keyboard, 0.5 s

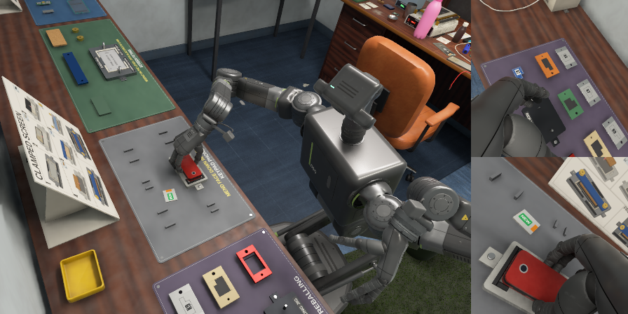R -58 855 750, 0 100 0, -85 0 -53, 42, tips 15 19 124, 23 76 125, 6 76 125, -9 40 59, -21 40 54. L 291 640 313, -77 63 13, -20 -42 88, 96, tips 15 12 123, 21 -106 124, 4 -106 125, -13 -107 122, -28 -104 102. Base. Camera 1746, 8 73 68, 99 -11 0

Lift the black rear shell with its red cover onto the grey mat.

R> d11 w7 x15 index 0 -2 0 middle 0 -2 -1 ring 0 1 -1 little 0 1 -2
